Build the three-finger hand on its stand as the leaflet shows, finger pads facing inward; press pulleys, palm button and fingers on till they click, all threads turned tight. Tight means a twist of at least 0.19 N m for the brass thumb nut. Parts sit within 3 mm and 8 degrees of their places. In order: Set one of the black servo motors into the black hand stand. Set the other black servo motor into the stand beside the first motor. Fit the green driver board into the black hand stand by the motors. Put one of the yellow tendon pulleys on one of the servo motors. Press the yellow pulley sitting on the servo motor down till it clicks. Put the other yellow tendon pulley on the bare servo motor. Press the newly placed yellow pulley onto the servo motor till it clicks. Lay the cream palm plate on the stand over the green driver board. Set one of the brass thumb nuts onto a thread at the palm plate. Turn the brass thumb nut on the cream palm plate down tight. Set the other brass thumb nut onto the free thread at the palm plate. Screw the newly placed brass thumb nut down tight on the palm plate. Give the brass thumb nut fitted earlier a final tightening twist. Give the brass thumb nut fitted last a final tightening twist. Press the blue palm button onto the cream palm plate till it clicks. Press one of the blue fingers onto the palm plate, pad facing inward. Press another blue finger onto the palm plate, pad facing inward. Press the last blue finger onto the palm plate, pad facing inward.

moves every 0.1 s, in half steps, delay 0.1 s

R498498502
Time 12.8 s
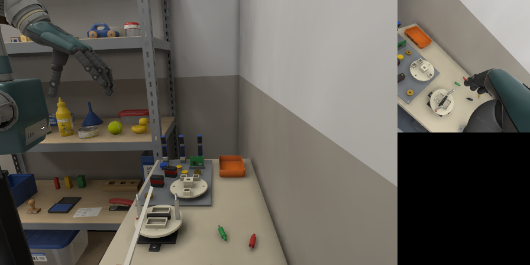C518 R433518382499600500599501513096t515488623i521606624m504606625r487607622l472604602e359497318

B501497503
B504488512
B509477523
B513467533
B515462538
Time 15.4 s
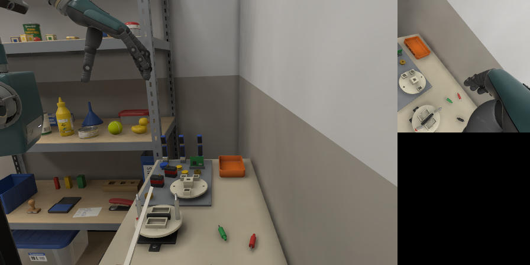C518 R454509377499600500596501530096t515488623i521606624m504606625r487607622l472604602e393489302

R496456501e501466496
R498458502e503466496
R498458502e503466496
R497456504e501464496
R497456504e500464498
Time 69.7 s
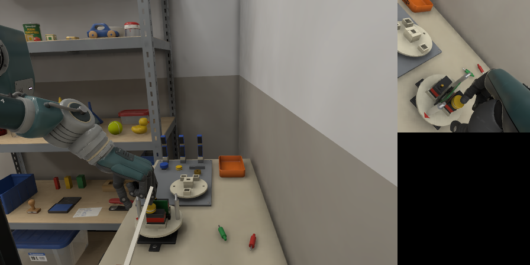C518 R460578368501600500598499521018t515524625i515569625m507544572r490540565l479538558e399494296

Rr500500501l500501501
Rm500500501
Rl500501501
R498504502
R498510502
R498514502
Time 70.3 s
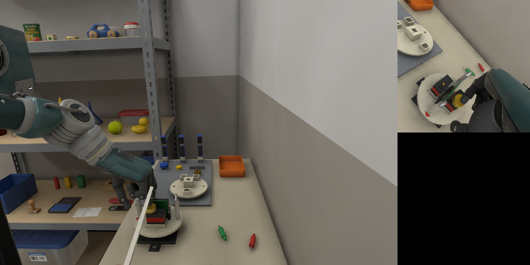C518 R460578368500600500598500521018t515524625i515569625m507544574r490540566l479539559e399495296

R496516501i500501501
R496516501
R496516499
Ri500503501
R496518499
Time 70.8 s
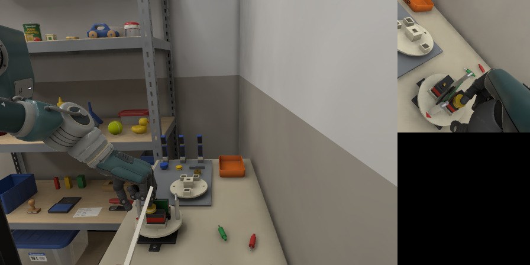C518 R460579368502600501598498521017t515524625i515568625m507544574r490540566l479539560e400495296

hold
Ri500504502
hold
Ri499505502
R502500502500500500500t500499500i499507501
R500500502500500502500i500508501
R497496506497500506500
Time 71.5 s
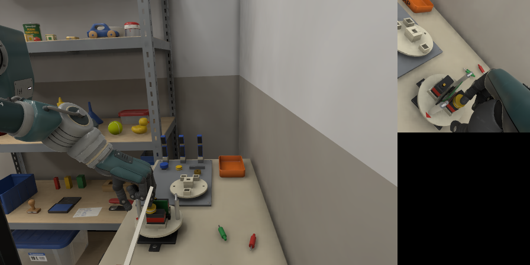C518 R460579368503600501598497521018t515524625i515570626m507544574r490540566l479539560e399495296

R497476524499498506500t500499500i500501500
R503456549502494502500i500498499
R511456582504490501500i500497499
R517468609504486501500
R519480622506484503500i500499500
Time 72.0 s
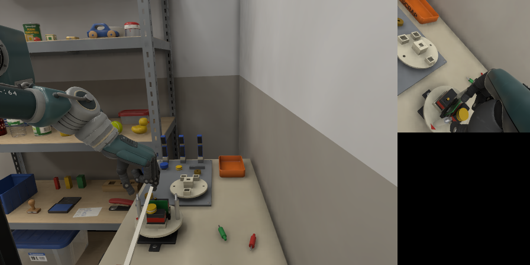C518 R461572378500600502597500525021t515522625i515572625m507544574r490540566l479539560e404499298

R519488622508482503500
R519494622508480503500e582556564
R517496624508478503500
R517498624508478501500
R517500622508478503500
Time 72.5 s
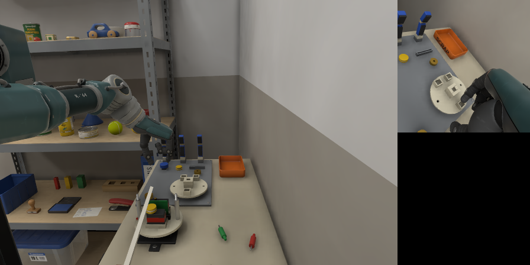C518 R466569410496600508591501542021t515522625i515572625m507544574r490540566l479539560e427516315

R519500622508480503500
R519504622508480503500e556526589
R518522616508480503500
R516544605508482503500
R511572580506484503500
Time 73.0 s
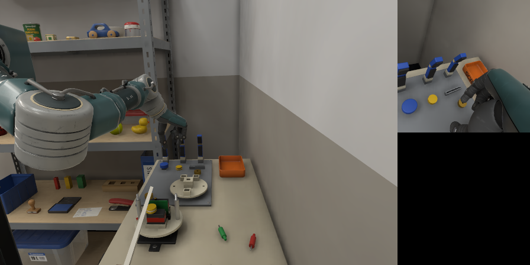C518 R471570440491599512582500557021t515522625i515572625m507544574r490540566l479539560e443526340

R507590553506486503500
R504590527504492501500
R501576508502496498500
R498546500e494514501
hold
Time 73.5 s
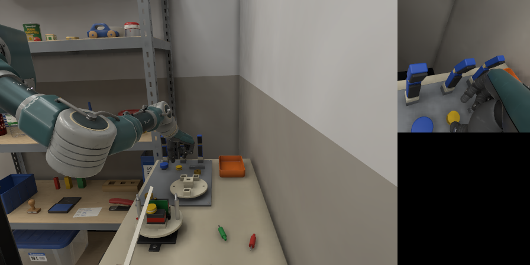C518 R473592456486598515574500567021t515522625i515572625m507544574r490540566l479539560e443536351

R498500500
hold
hold
hold
R498502500
R498508500500500502500
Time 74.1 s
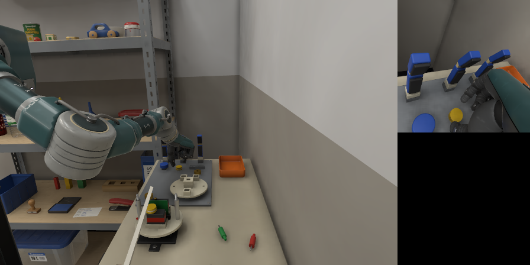C518 R473594456487598515574500567021t515522625i515572625m507544574r490540566l479539560e443537351

R498510500
R498510502
R498508502
R498508502
R498508502
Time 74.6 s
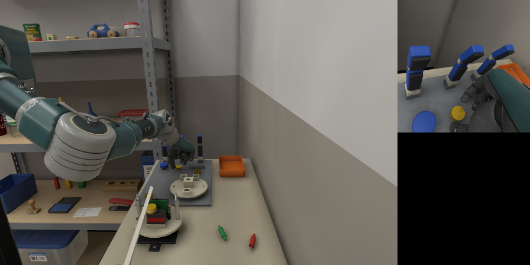C518 R473596456486598515574500567021t515522625i515572625m507544574r490540566l479539560e443537352

R498508502
R498508500
R498508500
R498508500
R498500502
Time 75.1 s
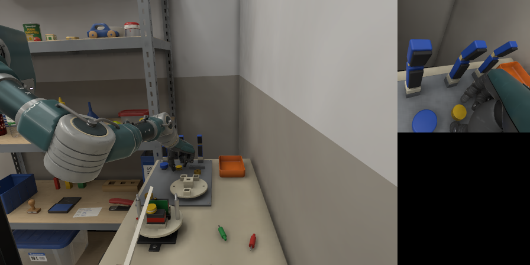C518 R473598456486598515574500567021t515522625i515572625m507544574r490540566l479539560e442538352

hold
hold
hold
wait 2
Rt500505500i500495500
Rt500506500
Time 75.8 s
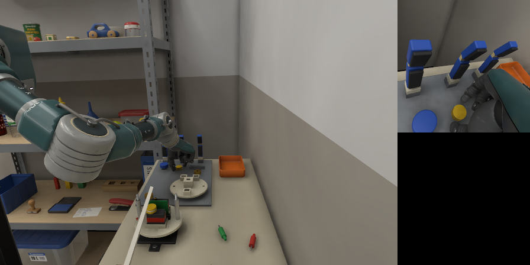C518 R473598456486598515574500567021t515522625i515572625m507544574r490540566l479539560e442538352

Ri500494500
Rt500506500i500494500
Rt500505500i500494500
Rt500505500i500496500
R498500500t500505498i501495498
